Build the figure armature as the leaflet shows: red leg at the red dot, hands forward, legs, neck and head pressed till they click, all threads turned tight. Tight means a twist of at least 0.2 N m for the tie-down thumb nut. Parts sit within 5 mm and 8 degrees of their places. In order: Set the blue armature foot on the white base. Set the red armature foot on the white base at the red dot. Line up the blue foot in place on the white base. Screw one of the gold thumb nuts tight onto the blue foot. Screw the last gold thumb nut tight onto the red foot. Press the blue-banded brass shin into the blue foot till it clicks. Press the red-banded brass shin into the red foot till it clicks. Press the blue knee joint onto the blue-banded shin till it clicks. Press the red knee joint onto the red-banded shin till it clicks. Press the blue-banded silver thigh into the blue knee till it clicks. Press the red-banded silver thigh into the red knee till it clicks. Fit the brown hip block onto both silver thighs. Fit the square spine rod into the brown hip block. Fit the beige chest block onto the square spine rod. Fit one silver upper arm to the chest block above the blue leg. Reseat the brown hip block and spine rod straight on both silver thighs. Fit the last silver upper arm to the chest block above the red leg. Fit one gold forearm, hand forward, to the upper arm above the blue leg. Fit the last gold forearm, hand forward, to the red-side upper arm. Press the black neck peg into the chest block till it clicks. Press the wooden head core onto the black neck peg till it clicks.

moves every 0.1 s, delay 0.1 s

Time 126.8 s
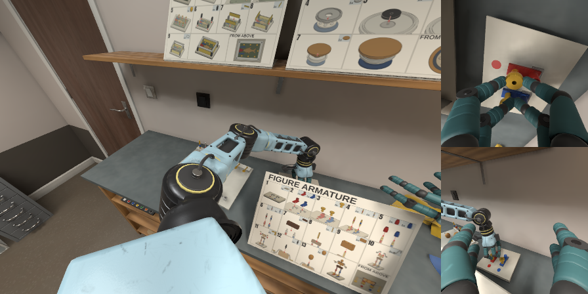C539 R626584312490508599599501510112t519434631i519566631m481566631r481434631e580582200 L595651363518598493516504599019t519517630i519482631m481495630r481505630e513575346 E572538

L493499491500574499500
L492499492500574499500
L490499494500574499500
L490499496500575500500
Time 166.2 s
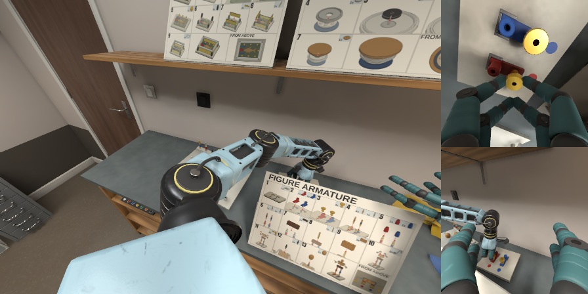C539 R626584312490508599599501510112t519434631i519566631m481566631r481434631e580582200 L586652363481598502506503400019t520517630i519482631m481494630r481503630e527575338 E572538

L499498502500524500500t499481492i499536478
L500498502500524499500
L500498501500524499500
L500498501500524500500
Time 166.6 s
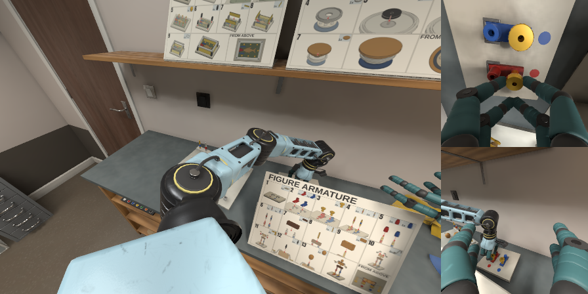C539 R626584312490508599599501510112t519434631i519566631m481566631r481434631e580582200 L586652364482598507478503403019t520518630i519482631m481494630r481503630e525575339 E572538

L500498501500524500500
L500498501500524500500
L500498501500524500500
L500498501500524500500
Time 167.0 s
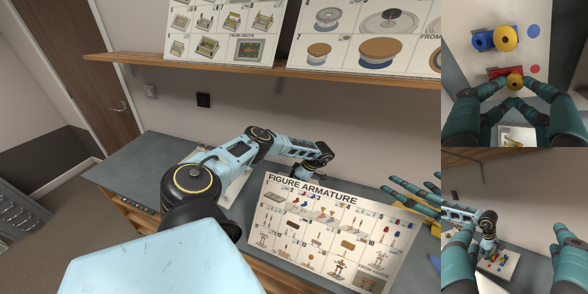C539 R626584312490508599599501510112t519434631i519566631m481566631r481434631e580582200 L587652365485598512452503412019t520518630i519482630m481494630r481503630e523574340 E572538

L498498502500524500500
L497498503500524500500
L498498503500523500500
L498498503500523500500
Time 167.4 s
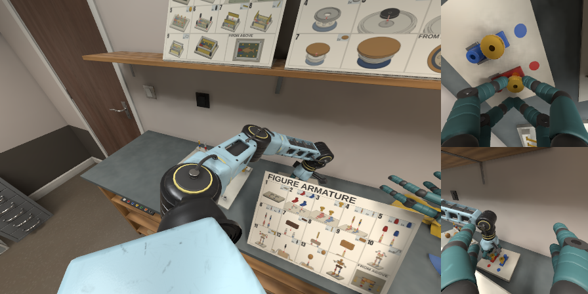C538 R626584313490508599599501510112t519434631i519566631m481566631r481434631e579582200 L588652366489598515429503430017t520517630i519484630m481494630r481503630e521574342 E572538

L497498504501523500500i500531481
L497498505501524500500
L497498506500524500500
L497499505500522500500e498496502
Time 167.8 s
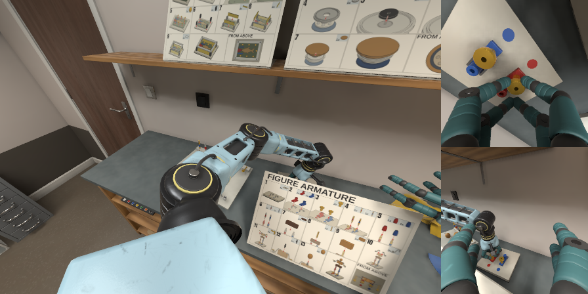C538 R626584313490508599599501510112t519434631i519566631m481566631r481434631e579582201 L589651366494598518412503452008t520514629i519490628m481494630r481503630e519573344 E572538

L497499505500515500500t499483492i500522487m500532478r500467476
Li500519489
Li500515492m500533477
L495499505t499488494r500467476
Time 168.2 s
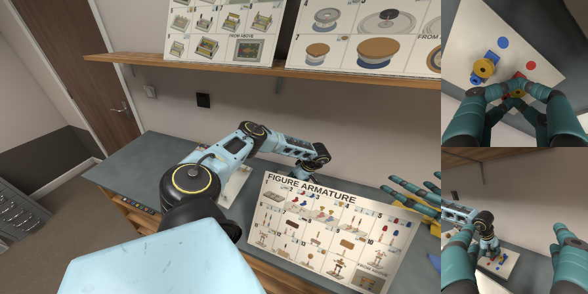C538 R626584313490508599599501510112t519434631i519566631m481566631r481434631e580582201 L589651367498598518405504468000t519507626i519500623m481494630r481504631e518572345 E572538

Lt499505505i500491508m500502501r500500501
Lt499504504
L498500500500500500500t499503504i500492507
Lt499500502i500497504r500499499
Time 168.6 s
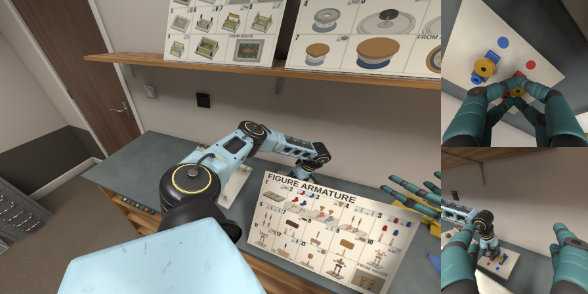C538 R626584313490508599599501510112t519434631i519566631m481566631r481434631e580582201 L589651367498598518405504468000t520507629i519496629m481492632r481505632e518572345 E572538

Li500502502
Lt499498501
L499499500500500500500t499497501
Lt499496498i500510495m500512495r500490495
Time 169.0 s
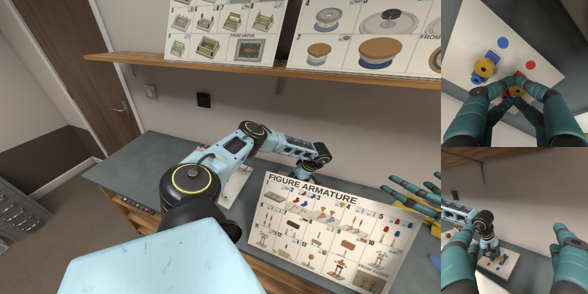C538 R626584313490508599599501510112t519434631i519566631m481566631r481434631e580582201 L590651366498598518405504469000t520507631i519494632m481492632r481506632e519572345 E572538

L499500500t499487493i500524486m500525486r500477487
Lt499479486i500534475m500535475r500467476
Lt499478486i500534474m500535474r500466474
L499499499500500500500t499479487i500532475m500533474
Lt499481488r500468475
